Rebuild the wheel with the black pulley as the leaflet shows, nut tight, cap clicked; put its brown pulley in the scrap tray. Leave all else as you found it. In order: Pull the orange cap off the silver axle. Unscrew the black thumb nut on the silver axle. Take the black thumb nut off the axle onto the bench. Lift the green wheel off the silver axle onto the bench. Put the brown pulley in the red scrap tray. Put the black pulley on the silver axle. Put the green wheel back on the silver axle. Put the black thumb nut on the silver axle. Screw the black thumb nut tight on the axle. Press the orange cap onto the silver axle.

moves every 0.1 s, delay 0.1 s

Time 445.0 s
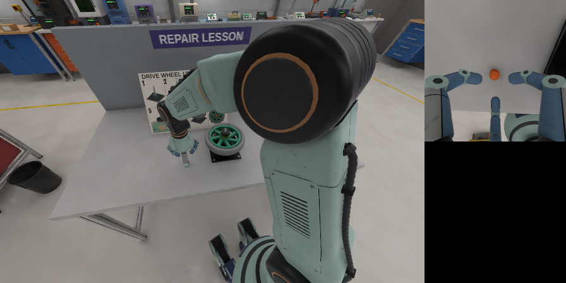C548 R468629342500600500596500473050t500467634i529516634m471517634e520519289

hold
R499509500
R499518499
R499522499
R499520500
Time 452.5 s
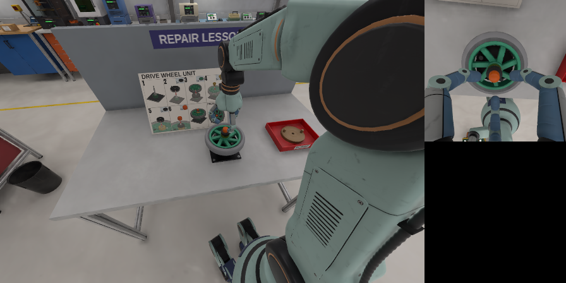C548 R511596362499600504596502473062t500462641i534519642m466520642e535512279

R499467503525500508500
R498470505526500508500
R498473505524500508500t500498500
R498477504520499507500
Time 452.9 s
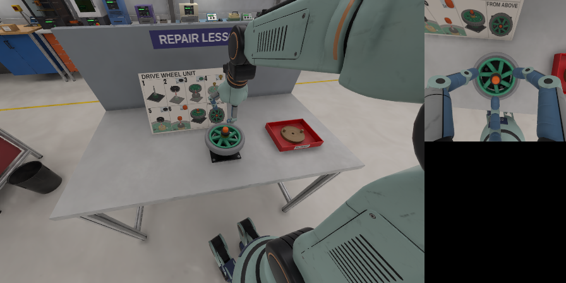C548 R510582365488592538595522478069t500458645i537522645m463521645e541508259

R499487502512500504500
R500496501
hold
hold
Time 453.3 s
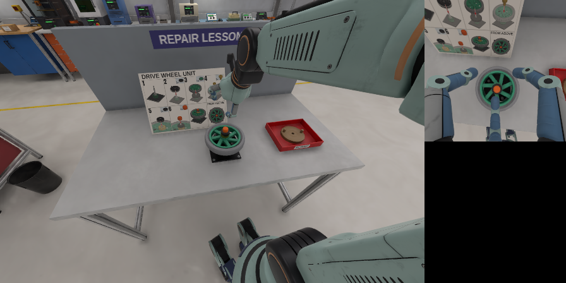C548 R510575367482582555593532483070t500457645i537522645m463521645e543508250

hold
hold
hold
hold
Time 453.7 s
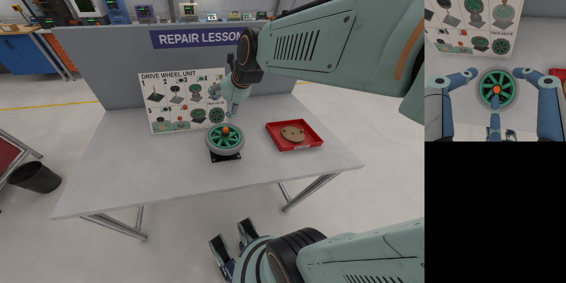C548 R510575367482582555593532483070t500457645i537522645m463521645e543508250

hold
hold
hold
hold
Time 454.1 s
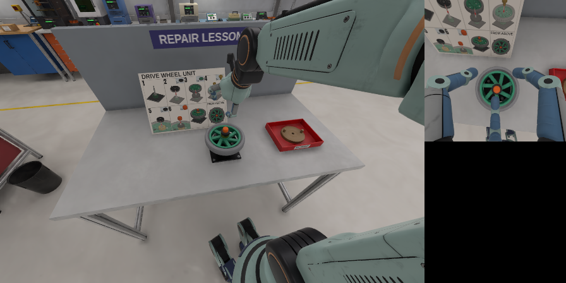C548 R510575367482582554593532483070t500457645i537522645m463521645e543508250

done
